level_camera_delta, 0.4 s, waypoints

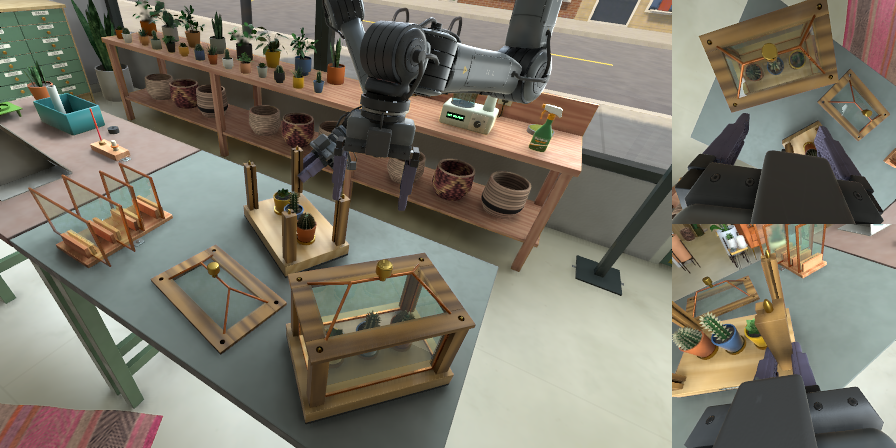R -59 500 857, -72 54 -43, -52 0 86, 23. L 78 310 478, -3 99 -16, -99 0 17, 94. Base. Camera 607, 5 61 79, 100 -8 0

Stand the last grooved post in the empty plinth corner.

R499520502501500498477 L500500500 B500500500
